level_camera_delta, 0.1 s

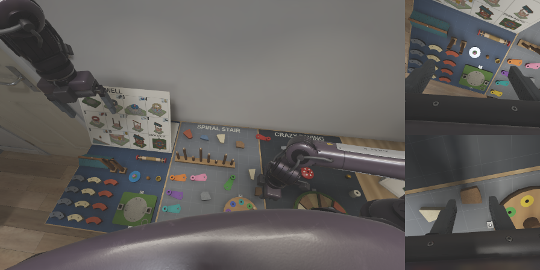R 243 649 170, 0 100 0, -22 0 -98, 48. L -337 359 328, 0 100 0, 99 0 14, 110. Base. Head -8 56. Camera 704, 0 83 56, 100 0 0

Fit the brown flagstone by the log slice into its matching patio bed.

R498500501501498500500 L500500500500500500500 B500500500 E500500
